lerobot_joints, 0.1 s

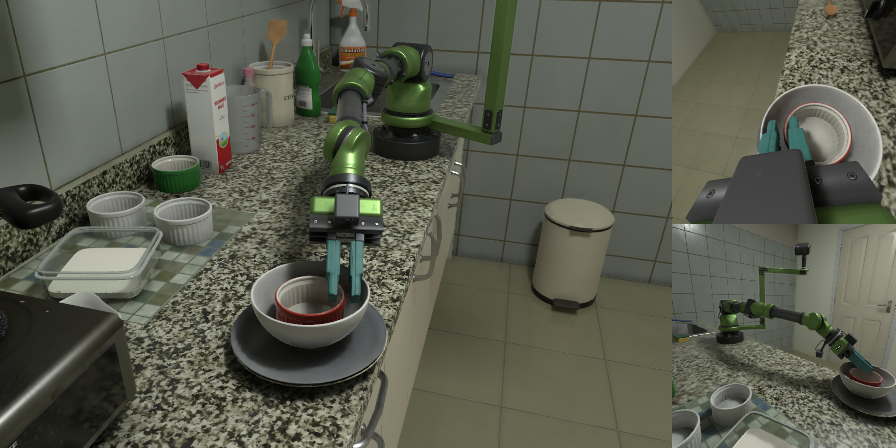R joints -19 85 65 27 -73 34 -13, 649 446 82, 57 57 -59, 72 -69 4, 17. Camera 1073 879 476, -62 -65 -45, -73 69 0
{"j1.pos": -19.2, "j2.pos": 84.6, "j3.pos": 64.8, "j4.pos": 27.5, "j5.pos": -72.7, "j6.pos": 34.3, "j7.pos": -13.1, "grip.pos": 18}

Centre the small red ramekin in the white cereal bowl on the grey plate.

{"j1.pos": -18.3, "j2.pos": 81.8, "j3.pos": 64.0, "j4.pos": 29.6, "j5.pos": -72.5, "j6.pos": 35.7, "j7.pos": -11.9, "grip.pos": 18}
